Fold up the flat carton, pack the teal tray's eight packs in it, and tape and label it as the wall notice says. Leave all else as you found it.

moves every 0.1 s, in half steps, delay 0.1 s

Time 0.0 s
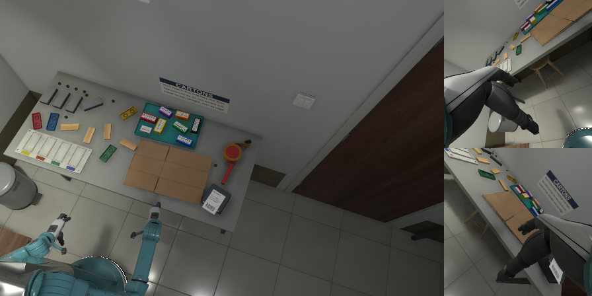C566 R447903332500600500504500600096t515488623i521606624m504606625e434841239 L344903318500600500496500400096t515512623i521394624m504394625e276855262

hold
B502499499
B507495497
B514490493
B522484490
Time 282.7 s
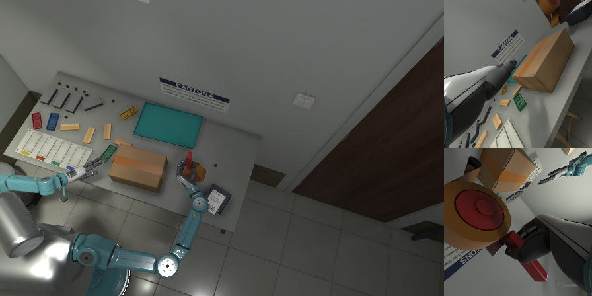C566 R486862390521499598405523521015t522531624i521562625m504560625e467857275 L356909389523595523431533436030t556396574i526357597m505346602e258886367

R497490500t492525490i499484494 Lm500500499
L497502500
Rt491524490 L500502500
R500498500501500498500
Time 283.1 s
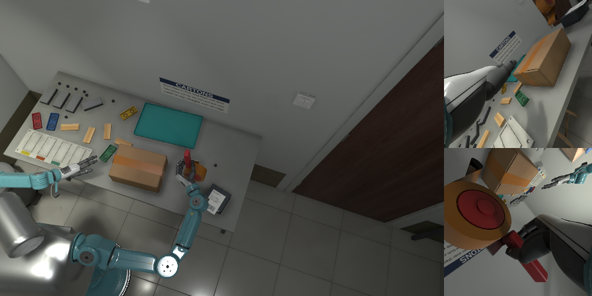C566 R486860390522500598406529520015t521532624i520563625m504560625e467856275 L351908391523595520427531438029t556396574i526357597m505347602e249882366

R500498500t491525490i500483494
R486492517507504501500 L521508491501494498500m500500501
R458480546520510501500t491525489i500482493 L555522479503486497500
R433476563529514503500 L581532470505478497500e600550497
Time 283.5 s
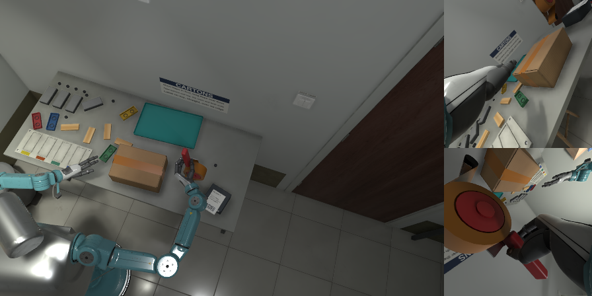C566 R484859392524496597407528524015t519532624i520563625m504562625e467856275 L354910390523595521430531436030t556396574i526357597m505346601e251883366

R416480565528518508500t491525490m501491496 L591534467505476497500e613548488
R410488552522520511500 L587532466505478497500m500500499e608542479
R411492537515518513500t492525489 L579528470505480497500e597534473
R411494527511516512500t492526489i501482493m501490495 L574528472505480497500m500500499e593528469
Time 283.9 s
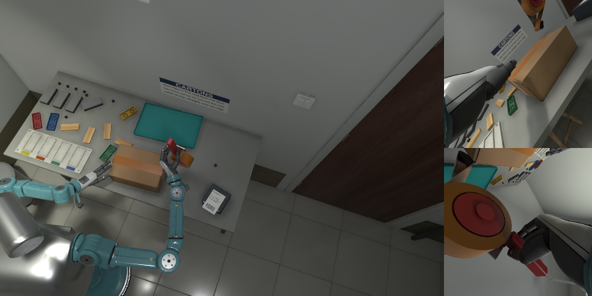C566 R467855404537481591410516540016t517532624i520563625m504563625e468858279 L373917383521594528442535427029t556396574i526357597m505347602e273893364

R404492526507514511500m500489495 L579530470504480495500e597512473
R397490525505510510500 L579530470504480495500e597498475
R393486524e495528559 L551518480504488498500e562494482
R394484525500498500500 L519506493501496498500
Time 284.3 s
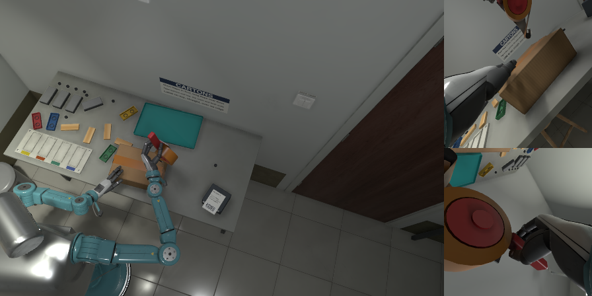C566 R447853410547480586413506549016t514532624i522562625m504564626e467866287 L389923378519592534454539420029t556396574i526357597m505347601e294896358

R396484526497494492500
R397486528493490486500
R398490523490488481500
R397492522488486477500
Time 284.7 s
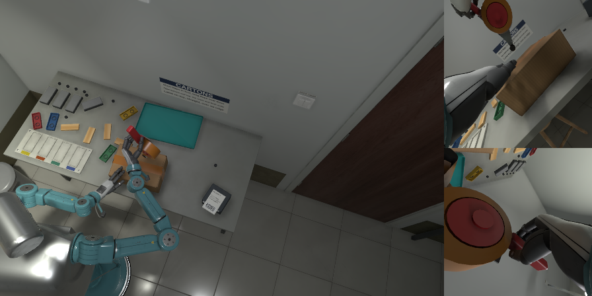C566 R425851415543480588412513545016t513532624i522562625m503564626e465870302 L390923378519592534455539420029t556396574i526357597m505347601e297896357

R395494521488486474500
R397498519488488474500t497526490m501487495
R396502517487490475500
R396504514485492474500
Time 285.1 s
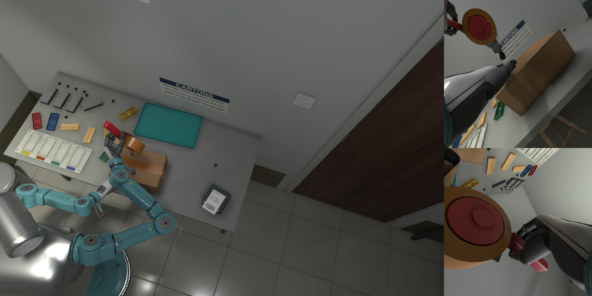C566 R402851420531482593412532536016t513532624i522562625m503564626e459869319 L390923378519592534455539420029t556396574i526357597m505347601e297896357

R396506511484494473500
R396510511484494473500
R394514510484496473500
R396518508484496473500
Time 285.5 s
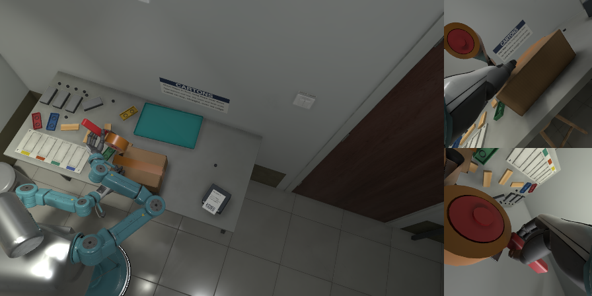C566 R380854423524487596419552527016t514532624i522562625m504563626e448868338 L390923378519592534455539420029t556396574i526357597m505347601e297896357

R397520507482496472500
R398524508481498470500
R398528508482498469500
R407530507484498470500
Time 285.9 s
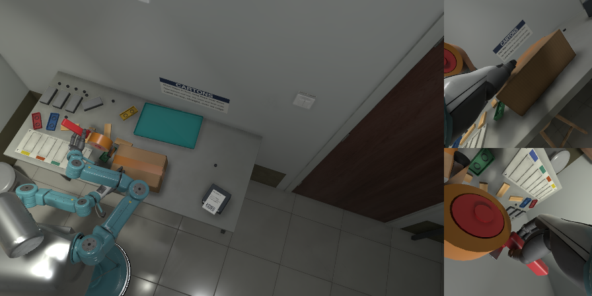C566 R357859424521495598431570518016t515532624i522563625m504563625e429865354 L390923378519592534455539420029t556396574i526357597m505347601e297896357

R445518503488498480500
R482504500
hold
hold
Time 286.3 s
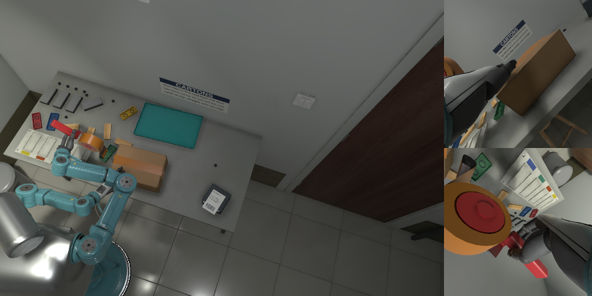C566 R347862425519499598440579513015t517532624i522564625m504563625e416861360 L390923377520592534454539420029t556396574i526357597m505347601e297896357

hold
hold
hold
Rt493524489m501489495
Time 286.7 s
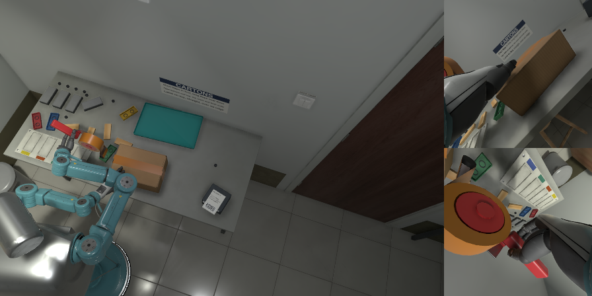C566 R347862425519499598439579513015t517532624i522564625m504562625e416861360 L390923378520592534455539420029t556396574i526357597m505347601e297896357

hold
hold
L500514500
R498500499498500496500 L500528500
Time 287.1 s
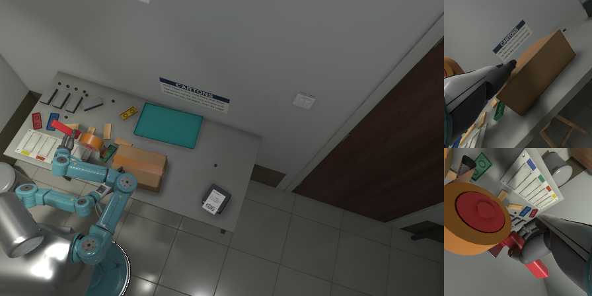C566 R348862425519499598439578513015t516532623i522564625m504562625e416861360 L390923378520592534455539420029t556396574i526357597m505347601e297896357

R494514500498498490500 L500532500
R487532502497498485500 L502530501
R479554506495498475500 L502532501m500501501
R474568506493496468500 L500534500m500501502
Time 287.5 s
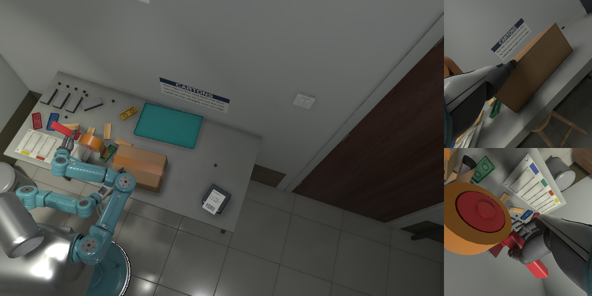C566 R346867425518499598445583511015t517532623i522564625m504562625e415862360 L390929378520592535455540420032t556396574i526355594m504344599e296898355

R474578509492498467500t492525489i498480492 L499530502i501502503m500504505
R477580509490498468500 Li502503504m501506508
R482574506492500469500 Li502505506
R490568502494500474500 Li502505507m501509511
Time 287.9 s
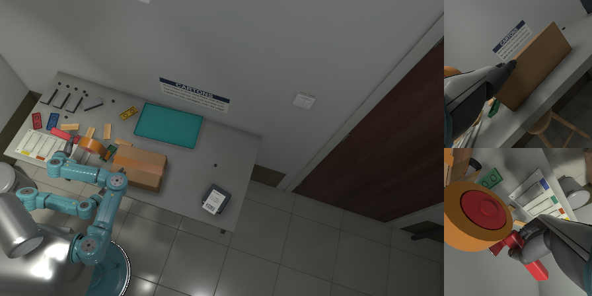C566 R340884427516500599466594506015t517533623i519564625m504562625e406864362 L390931378522590537456543421035t556396574i526351589m504341594e296899354

R500556500493500481500t491524490i501478492 Li502506509m501509512
R508544499495500485500 Li501507509m500510512
R511532499496500489500 Li501509512m500510513
R510522498497500492500 L499516502491500508500i501511513
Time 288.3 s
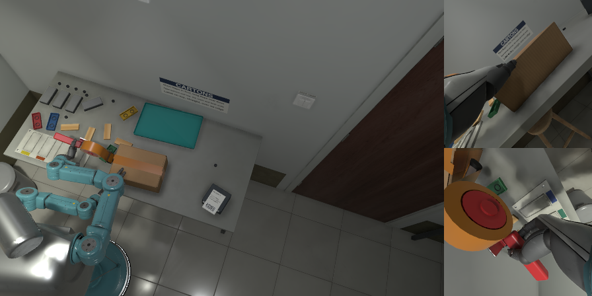C566 R340895427517501599478598503015t516533623i521564626m504562625e402868361 L390931378522590538456544422034t556396574i526352591m504342596e296899354

R508510499493498484500 Li501512513m501510512
R504502501489498472500 Lm501511512
R502496501487498466500 Li502511512
R503498500487498466500 Li502511512m501510511
